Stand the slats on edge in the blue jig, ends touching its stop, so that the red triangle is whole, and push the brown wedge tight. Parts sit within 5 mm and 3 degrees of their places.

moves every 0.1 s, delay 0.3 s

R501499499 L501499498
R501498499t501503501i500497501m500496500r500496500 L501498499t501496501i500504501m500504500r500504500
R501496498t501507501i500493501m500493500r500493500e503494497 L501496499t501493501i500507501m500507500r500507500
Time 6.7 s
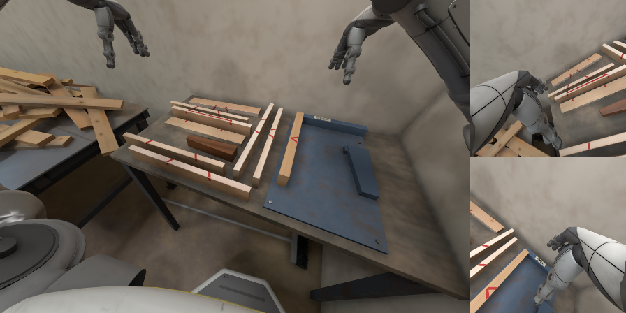C546 R576537372500600500523500597104t509490633i525612635m507613635r489613631e622541300 L429528375500600500477500403104t509510633i525388635m506387635r489387631e368531305 E514546

R501496498t502510500i500490500m500490500r500490500e504493496 L501496498t502491500i500509500m500510500r500510500
Rt502510500i500490499m500490500r500490500 L501497498t502490500i500510500m500511500r500510500
Rt502509500i500491499m500489500r500490500 Lt502490500i500510500m500511500r500511500
Rt501509500i500491500m500489500r500490500 Lt502490500i500510500m500511500r500511500
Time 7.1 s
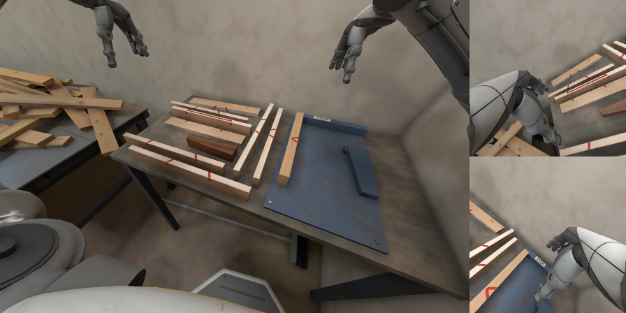C546 R576536372500600500523500597091t510497634i525604636m506606635r489606631e623539299 L429528375500600500477500403091t510503634i525395636m506394635r489394631e369531305 E514546

Rt502510500i500491500m500489500r500489500 Lt502490500i500510500m500510500r500511500
Rt502510500i500490500m500489500r500489500 Lt502489500i500510500m500510500r500510500
Rt502510500i500489500m500489500r500489500 Lt502490500i500510500m500511500r500510500
R501498497t502510500i500489500m500489500r500489500 L501497497t502490500i500510499m500511500r500511500
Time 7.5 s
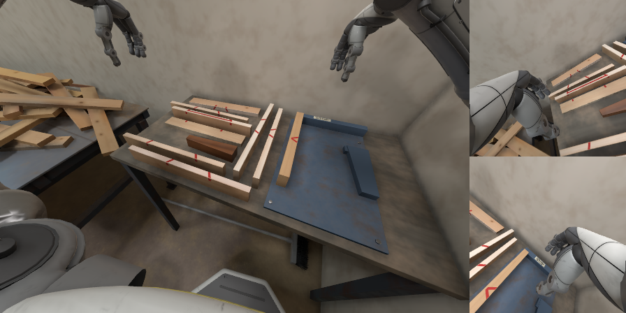C546 R576536372500600500523500597066t512509634i525592635m506591635r489592631e623539299 L429528375500600500477500403065t512490634i525409636m506409635r489408631e369531305 E514546

Rt502509500i500489500m500489500r500489500 Lt501491500i500510499m500511500r500511500
Rt501509500i500495500m500495500r500495500 L501498497t501491500i500505500m500505500r500505500
Rt501504500i500495500m500495500r500495500 Lt500498500i500504500m500505500r500505500
Rt500503500i500496500 Lt500497500i500504500
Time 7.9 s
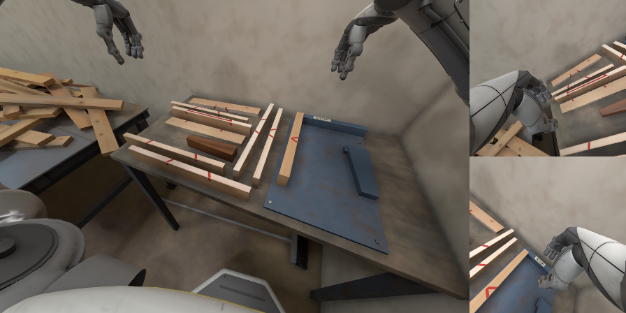C546 R576536372500600500523500597040t514521634i525578635m506577635r489578631e623539299 L429527375500600500477500403039t514478634i525422635m506422635r489422631e369531305 E514546

Rt500499500i500499500m500499500 Lt500497499i500503499m500502499
Rt501513497i499494498m500496498 Lt500501500i500500501m500501500
R501498498t500502500i500499500m500499500 L501498499t500499500i500501500
R501495498t500508498i500495499m500497499e499497501 L501495499t501484496i499509498m500505499e502498503
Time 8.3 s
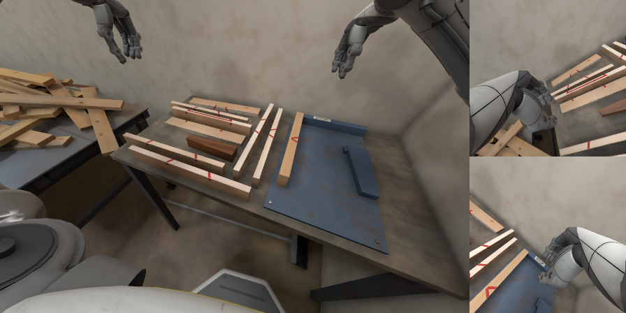C546 R576536372500600500523500597031t515526634i525573635m506573635r489573631e623539299 L429527375500600500477500403029t515473634i525427635m506427635r489427631e369531305 E514546

R501492499t501517495i499489498m500495499e499493501 L501491498t500500501i500501500m501500500e501493502
R501488499t499497501i500502501m500502501e500490501 L501488498t500499500i500501500m501500500e501490502
R501485498e500487501 L501485498t499507502i501496501m500497501e501487502
R500483498m500504501e500484500 L500482499e501485502
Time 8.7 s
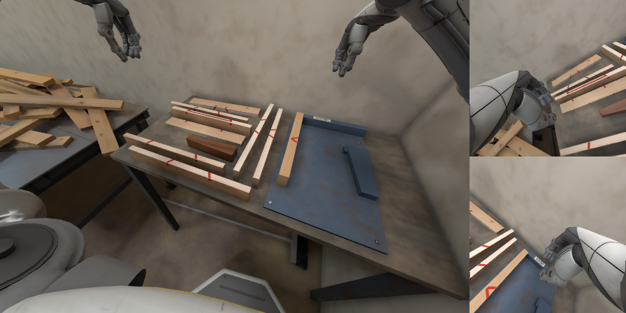C546 R576535372500600500523500597014t517537632i524567634m506569634r489573631e623538299 L429527375500600500477500403017t516464632i524432634m507430635r489427631e369530305 E514546

R500480499e499481501 L500479499e502482503
R501477499e499479501 L501477498e502481504
R501474498e499477501 L501474498e503479504
R501474498e498478501 L501474498e503479505
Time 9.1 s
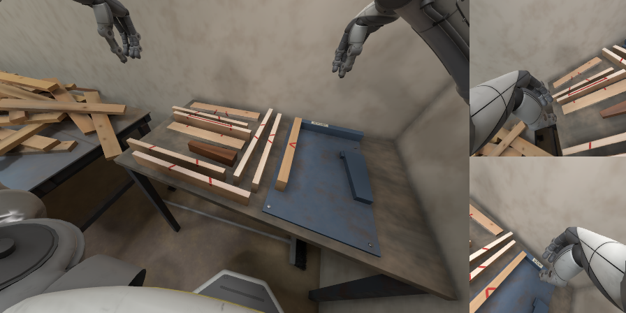C546 R576535372500600500523500597027t515529634i525572636m506572635r489573631e623538299 L429527375500600500477500403027t515471634i525428635m507427635r489427631e369530306 E514546

R501476498e498479501 L501476498e502480504
R500477499e499479501 L501477499e502479503
R501479499e499480501 L501478499e502480502
R501482498e500483500 L501481499e501483502
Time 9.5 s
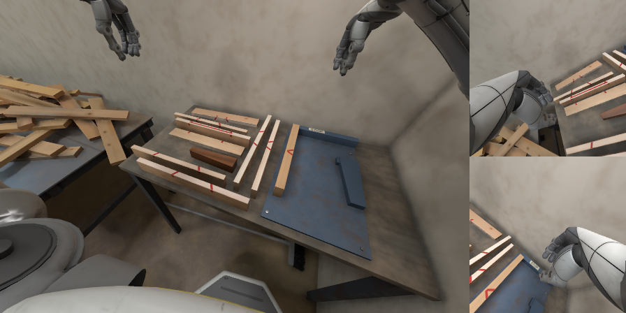C546 R576534372500600500523500597027t515529634i525572636m506572635r489573631e622537299 L429526374500600500477500403027t515471634i525428635m507427635r489427631e369530306 E514546

R501482498e500483501 L501481498e501484503
R501479499e499480501 L501479498e501481502
R500479498e499481501 L500479498e501481502
R501479498e499481501 L500478498e502481503
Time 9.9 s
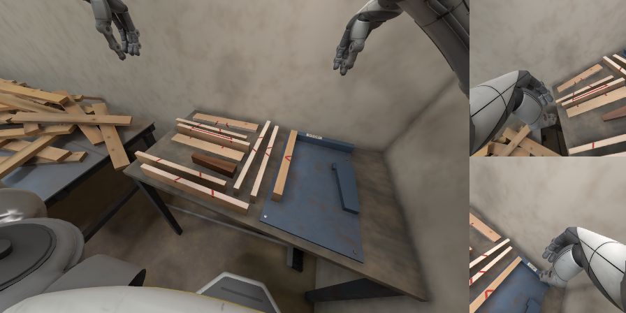C546 R576534371500600500523500597027t515529634i525572636m506572635r489573631e623537299 L429526375500600500477500403027t515471634i525428635m507427635r489427631e369530306 E514546

R501479499e499481501 L501478499e502481503
R501480498e499481501 L501480499e502482503
R501480498e499481501 L501480498e502483503
R501482498e499483501 L501481498e501484503
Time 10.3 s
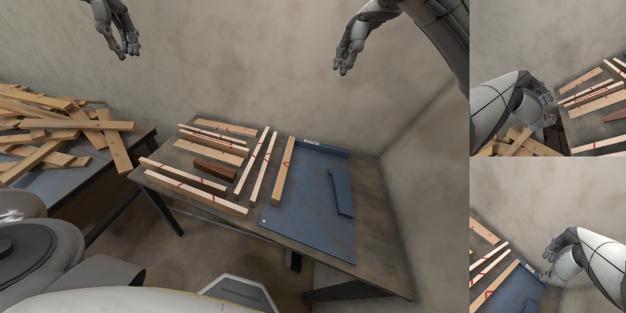C546 R576534372500600500523500597027t515529634i525572636m506572635r489573631e622537299 L429525375500600500477500403027t515471634i525428635m507427635r489427631e369530306 E514546

R501480498e499481501 L501479498e502481503
R500480499e499482501 L501480498e501482502
R501481499e499482501 L501481498e501483503
R501479498e499480501 L501479499e502481503
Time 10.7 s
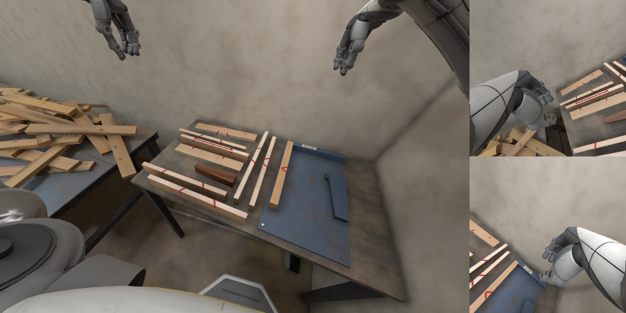C546 R576534371500600500523500597027t515529634i525572636m506572635r489573631e623537299 L429525374500600500477500403027t515471634i525428635m507427635r489427631e369530306 E514546

R501480498e499482501 L501480499e502482503
R501481498e499482501 L501480498e502483503
R501480498e499482501 L501480498e502483503
R501481498e499483501 L501481498e501484503
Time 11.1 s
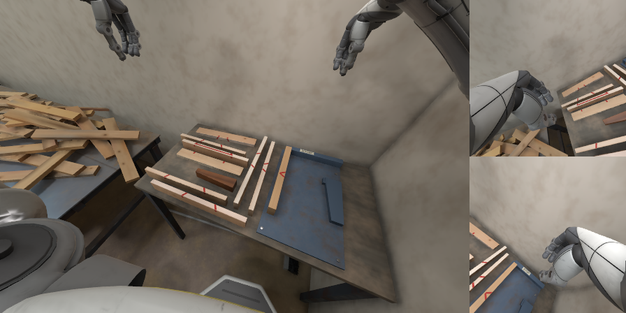C546 R576534371500600500523500597027t515529634i525572636m506572635r489573631e622537299 L429525375500600500477500403027t515471634i525428635m507427635r489427631e369530306 E514546

R501480498e499481501 L501479498e501482503
R501478499e499479501 L501477498e502479503
R501479498e499480501 L501478498e502480503
R501479498e499480501 L501479498e502481503
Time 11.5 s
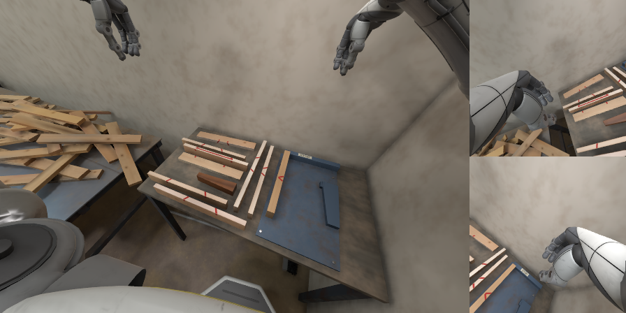C546 R576534371500600500523500597027t515529634i525572636m506572635r489573631e623538299 L429526374500600500477500403027t515471634i525428635m507427635r489427631e369530306 E514546

R501478498e499480501 L501478498e502482503
R501479498e499481501 L501479498e502482503
R501482498e499483501 L501481498e501483503
R501480499e499481501 L501480498e501482503
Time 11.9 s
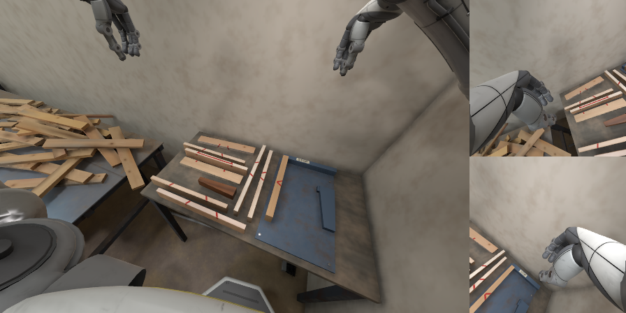C546 R576533371500600500523500597027t515529634i525572636m506572635r489573631e622537299 L429525374500600500477500403027t515471634i525428635m507427635r489427631e369530306 E514546

R501478499e499479501 L501478499e502480503
R501478498e499480501 L501478498e502481504
R501478498e499480501 L501477498e502481504
R500477498e499479501 L501477498e502479503
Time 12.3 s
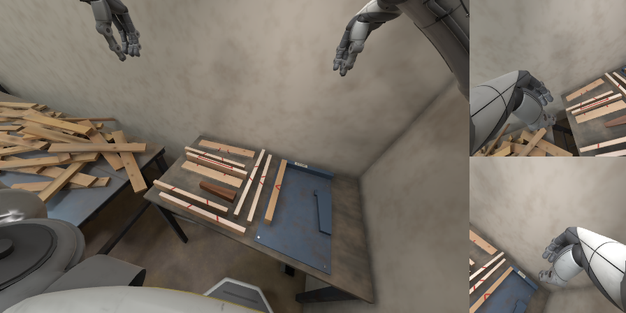C546 R576534371500600500523500597027t515529634i525572636m506572635r489573631e623537299 L429526374500600500477500403027t515471634i525428635m507427635r489427631e369530306 E514546

R501479498e499480501 L501479498e501480502
R501479498e499480501 L501478498e501480503
R501480498e500480500 L501479498e501480502
R501482498e500482500 L501482498e501482502
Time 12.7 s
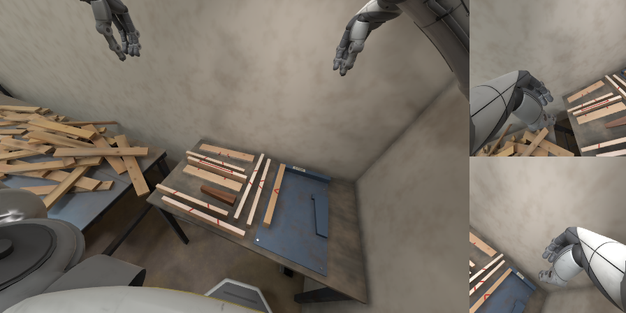C546 R576534371500600500523500597027t515529634i525572636m506572635r489573631e622538299 L429526374500600500477500403027t515471634i525428635m507427635r489427631e369530306 E514546

R501485498e500485501 L501485498e500485502
R501488498e499489501 L501487498e501489503
R501491498e499493501 L501491498e502493503
Re499497501 L500494498e502497503
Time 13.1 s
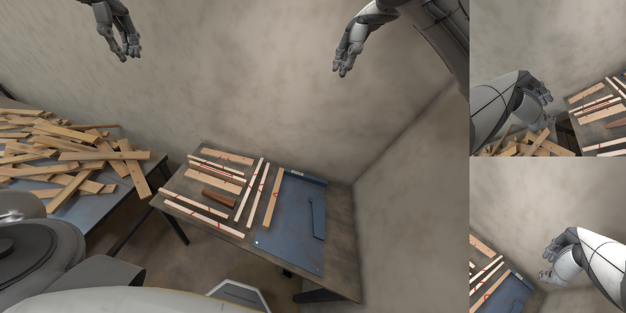C546 R576535371500600500523500597027t515529634i525572636m506572635r489573631e623538299 L429527374500600500477500403027t515471634i525428635m507427635r489427631e369531305 E514546

hold
R501498498 L501498498
R501498498
hold
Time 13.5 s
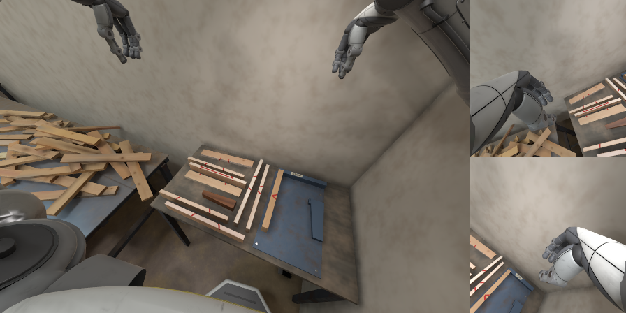C546 R576536371500600500523500597027t515529634i525572636m506572635r489573631e623539299 L429527374500600500477500403027t515471634i525428635m507427635r489427631e368530305 E514546

hold
B501502500
L501499498 B507508499
B515518498
B524529497
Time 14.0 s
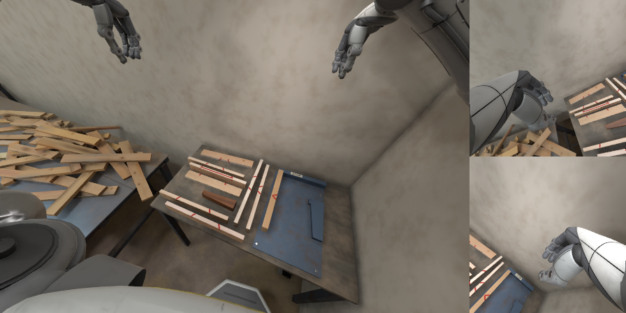C546 R576536371500600500523500597027t515529634i525572636m506572635r489573631e623539299 L429527374500600500477500403027t515471634i525428635m507427635r489427631e368530305 E514546

B531538496
B536543496
B538546496
B539547496
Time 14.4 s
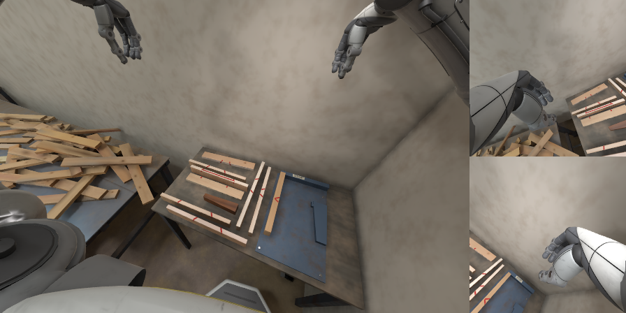C545 R576536372500600500523500597027t515529634i525572636m506572635r489573631e619539304 L429527375500600500477500403027t515471634i525428635m507427635r489427631e365531310 E514546

B537544495
B532538496
B525530497
B517521498
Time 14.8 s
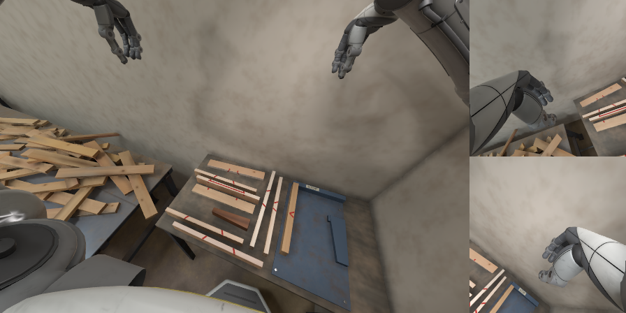C546 R576536371501600500523500597027t515529634i525572636m506572635r489573631e622539300 L429528374500600500477500403027t515471634i525428635m507427635r489427631e368530306 E514546

B508510499
hold
hold
hold
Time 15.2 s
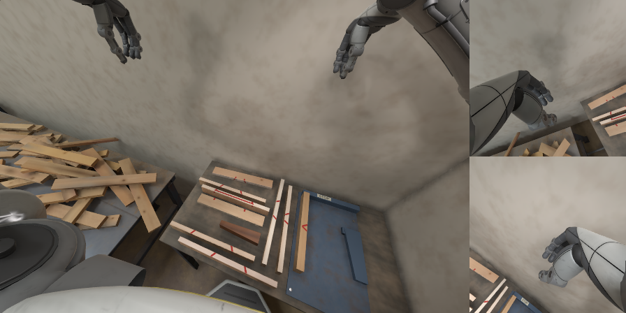C546 R576536370501600499523500597027t515529634i525572636m506572635r489573631e625539296 L430528373500600499477499403027t515471634i525428635m507427635r489427631e370530303 E514546

hold
hold
hold
hold
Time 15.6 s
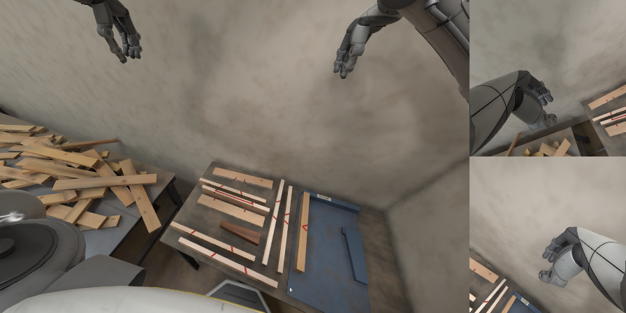C546 R576535371500600500523500597027t515529634i525572636m506572635r489573631e622539300 L429526374500600500477500403027t515471634i525428635m507427635r489427631e368531306 E514546

hold
hold
L502498497
L501502501
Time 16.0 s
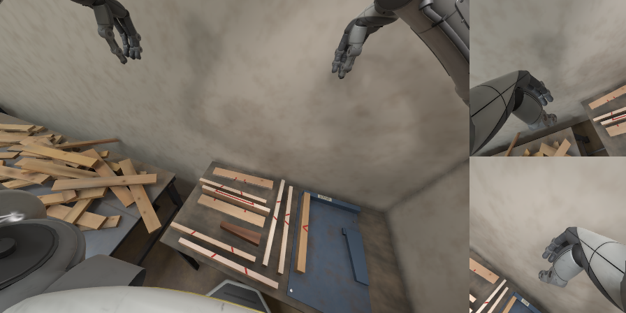C546 R576536371501600499523500597027t515529634i525572636m506572635r489573631e623538298 L429528374500600499477500403027t515471634i525428635m507427635r489427631e369530304 E514546

L503510506499502500500
L508521513498505501500e508516516
L514535520497507502500e512526523
L520550525497509503500e515534526
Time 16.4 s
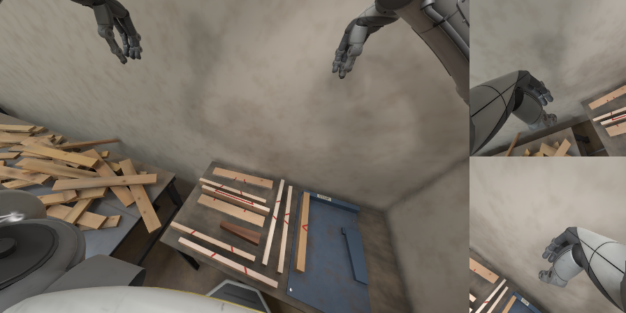C546 R576535371500600500523500597027t515529634i525572636m506572635r489573631e623539299 L429528375500600500476500403027t515471634i525428635m507427635r489427631e368531306 E514546

Re499501501 L525564527496511503500e519545528
L529578526495513503500e523557527
L533591522495515502500e526564523
L536600515495516502500e529571516
